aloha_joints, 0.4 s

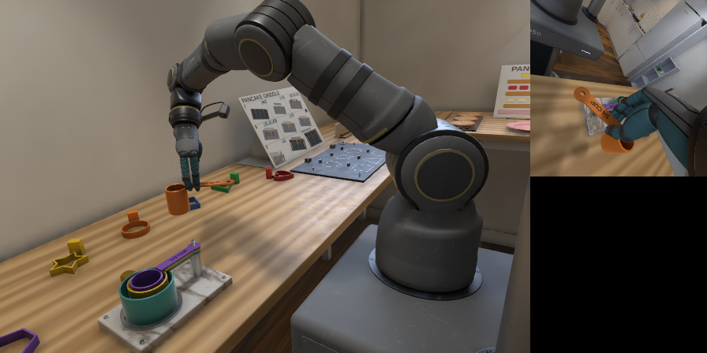R joints -25 45 -46 74 -128 -105 30, 474 49 1033, 2 1 -100, -61 79 0, 13, tips 13 26 104, 20 51 106, 6 52 105. Torso joints 589. Base. Camera -19 465 1254, 57 -75 -33, -81 -58 -7
[-0.442, 0.783, -0.810, 1.291, -2.235, -1.839, 0.532, 0.16, 0.013, 0.026, 0.104, 0.020, 0.051, 0.106, 0.006, 0.052, 0.105, 0.589, 0.000, 0.000, 0.000]

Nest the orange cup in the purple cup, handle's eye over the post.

[-0.612, 0.795, -0.719, 1.233, -2.412, -1.906, 0.300, 0.00, 0.015, 0.040, 0.100, 0.018, 0.042, 0.103, 0.005, 0.045, 0.102, 0.589, 0.000, 0.000, 0.000]
